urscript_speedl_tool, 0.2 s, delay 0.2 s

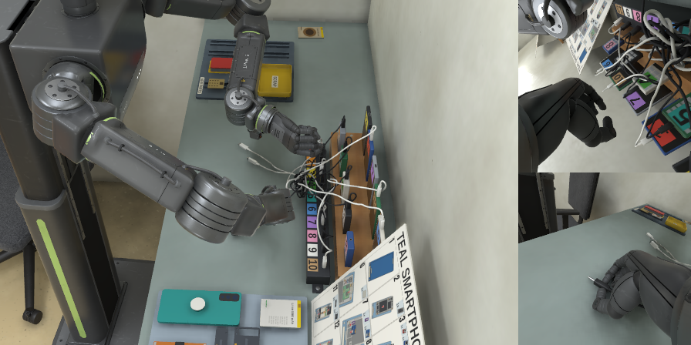R -61 1112 928, -40 91 -9, -21 1 98, 3, tips 15 27 90, 16 49 91, 6 37 62, -8 34 55, -18 33 50. L 144 917 1012, 98 14 13, -13 0 99, 6, tips 14 -26 90, 15 -53 92, 5 -37 62, -9 -34 55, -18 -32 50. Base. Camera 1109, 0 71 71, 100 0 0

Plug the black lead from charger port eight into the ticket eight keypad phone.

speedl(in_tool([0.000, 0.000, 0.000, 0.00, 0.00, 0.00]), a=5) # right
rq_move(255) # right
set_thumb([0.003, 0.005, -0.008]) # right
set_index([0.000, 0.000, 0.000]) # right
set_middle([0.000, 0.000, -0.005]) # right
set_ring([0.000, 0.000, -0.005]) # right
set_little([0.000, 0.000, 0.000]) # right
speedl(in_tool([0.000, 0.000, 0.000, 0.00, 0.00, 0.00]), a=5) # left
rq_move(236) # left
set_thumb([0.000, 0.000, 0.000]) # left
set_index([0.000, 0.000, 0.000]) # left
set_middle([0.000, 0.000, 0.000]) # left
set_ring([0.000, 0.000, 0.000]) # left
set_little([0.000, 0.000, 0.000]) # left
set_base([0.000, 0.000, 0.00])
